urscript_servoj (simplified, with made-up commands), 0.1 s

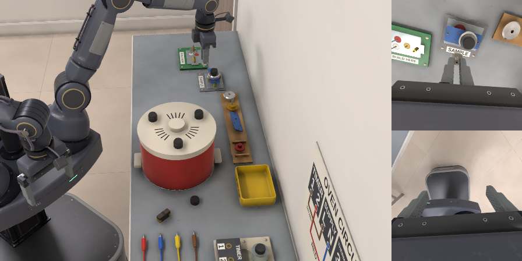R joints -21 8 10 103 -19 80 36, 357 -120 182, 0 0 -100, 0 -100 0, 110. L joints 52 15 -14 74 -5 73 -11, 244 649 104, -1 0 -100, 80 -60 0, 9. Torso joints 370. Base. Camera 1182 -566 1164, -46 57 -68, 78 63 0
right: servoj([-0.3635, 0.1472, 0.1677, 1.7902, -0.3284, 1.4006, 0.6198])
right: rq_move(0)
left: servoj([0.9146, 0.2690, -0.2370, 1.2914, -0.0915, 1.2744, -0.1939])
left: rq_move(233)
set_torso([0.370])
set_base([0.000, 0.000, 0.0000])

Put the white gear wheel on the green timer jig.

left: servoj([1.0354, 0.2900, -0.2646, 1.2356, -0.0305, 1.2860, -0.2499])
left: rq_move(239)
